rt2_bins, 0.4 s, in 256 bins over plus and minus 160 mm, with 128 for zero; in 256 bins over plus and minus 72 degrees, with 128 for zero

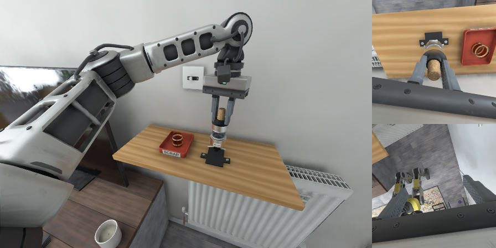R 341 -390 1299, 0 0 -100, 0 -100 0, 110. L 467 110 1111, 0 0 -100, 12 99 0, 29. Base. Head 28 28. Camera 120 43 1271, 78 42 -47, 47 -88 0

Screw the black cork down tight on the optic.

0 128 128 128 128 128 128 0 128 128 128 128 128 81 254 128 128 128 128 128
